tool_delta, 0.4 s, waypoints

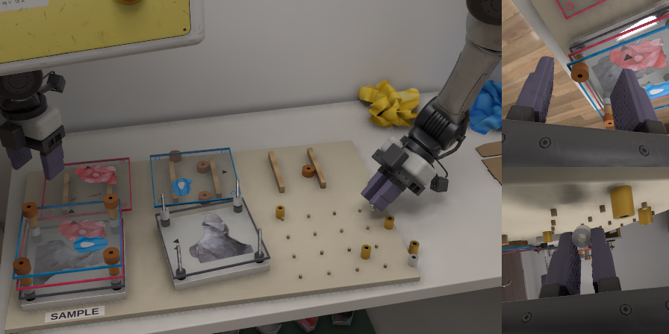R 218 770 940, -65 67 -37, 50 0 -87, 14. L -348 663 900, 1 100 0, 90 -1 -43, 56. Base. Camera 1628, 0 60 80, 100 0 0

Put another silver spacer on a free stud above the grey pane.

R462507523465531458486 L500500500 B500500500
